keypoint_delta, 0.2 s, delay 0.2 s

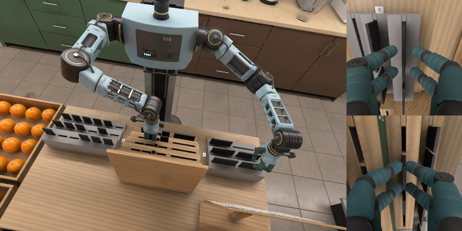R -28 811 451, 0 100 2, 14 -2 99, 2, tips 19 -9 131, 19 9 132, -19 9 130, -19 -9 130. L 449 780 317, 0 100 0, -14 0 -99, 19, tips 19 18 131, 19 -17 131, -19 -17 131, -19 18 131. Base. Camera 1754, 7 82 57, 100 -9 0

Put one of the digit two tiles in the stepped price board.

R497481501498500482503499519t500491500i500510500m500509501r500491501 L499505500501500496502500505t500500500i500500500m500499500r500500499 B500500500
